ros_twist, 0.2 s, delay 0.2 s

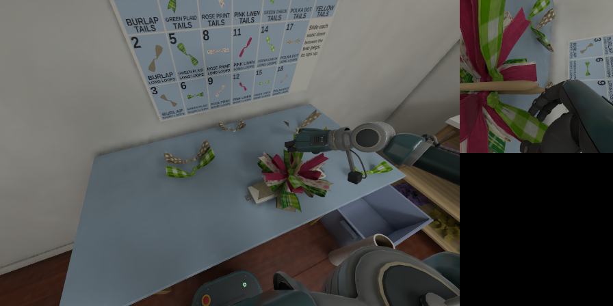R 425 -380 983, 53 -23 -81, 41 91 1, 34, tips 15 19 125, 24 69 125, 6 68 125, -10 43 56, -22 42 51. Base. Head -17 49. Camera 126 -29 1408, 63 -19 -75, -30 -96 0

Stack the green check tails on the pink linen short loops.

twist: {linear: {x: 0.003, y: -0.002, z: -0.005}, angular: {x: 0.00, y: 0.00, z: 0.00}}
gripper: {position: 0.020}
thumb: {thumb_x: 0.000, thumb_y: 0.000, thumb_z: 0.000}
index: {index_x: 0.000, index_y: 0.000, index_z: 0.000}
middle: {middle_x: 0.000, middle_y: 0.000, middle_z: 0.000}
ring: {ring_x: 0.000, ring_y: 0.000, ring_z: 0.000}
little: {little_x: 0.000, little_y: 0.000, little_z: 0.000}
cmd_vel: {linear: {x: 0.000, y: 0.000}, angular: {z: 0.00}}
head: {pan: 0.00, tilt: 0.00}
